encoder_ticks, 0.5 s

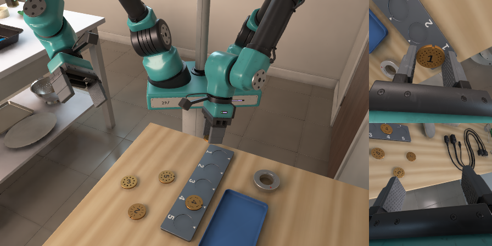R joints 16 9 112 69 27 28, 562 -346 249, 77 41 -49, 64 -49 60, 94. L joints -21 38 110 140 -26 -27, 537 -29 91, 30 -15 -94, -95 -18 -27, 44. Camera 1143 -145 637, -77 5 -63, 6 100 0
2227,2152,3319,2831,2352,2364,94,1808,2478,3294,3637,1757,1741,44

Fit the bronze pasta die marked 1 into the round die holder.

2227,2152,3319,2831,2351,2364,94,1900,2467,3241,3650,1714,2208,34
